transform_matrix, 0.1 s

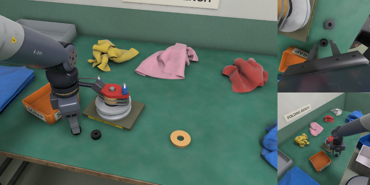R 458 -4 36, 0 -1 -100, -85 -52 1, 42. Camera 37 -313 559, 74 21 -64, 27 -96 0
matrix: 0.520 -0.854 -0.003 0.458 -0.854 -0.520 -0.006 -0.004 0.004 0.006 -1.000 0.036; gripper: 0.042

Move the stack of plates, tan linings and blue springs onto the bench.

matrix: 0.428 -0.904 -0.004 0.458 -0.904 -0.428 -0.006 -0.005 0.004 0.007 -1.000 0.080; gripper: 0.074
